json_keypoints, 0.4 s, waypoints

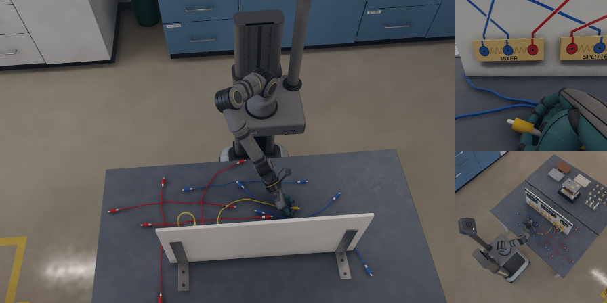R 546 86 -1, 20 70 -68, 96 -27 0, 3, tips 15 27 90, 17 47 91, 5 37 60. Base. Camera 1254 -169 1574, -54 0 -84, 6 100 -3
{"arm": {"points": [522.3, 1.8, 80.9, 535.5, 89.1, -1.0, 557.4, 83.0, -0.9], "thumb": [14.7, 26.7, 89.8], "index": [17.0, 47.2, 90.9], "middle": [5.2, 36.8, 59.9]}, "base": [0.0, 0.0, 0.000]}

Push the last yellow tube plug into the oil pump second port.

{"arm": {"points": [522.1, 2.1, 121.7, 536.7, 89.1, 39.8, 555.9, 83.7, 39.9], "thumb": [16.6, 41.7, 82.9], "index": [18.8, 33.2, 82.8], "middle": [5.2, 36.7, 55.8]}, "base": [0.1, 0.2, 0.000]}
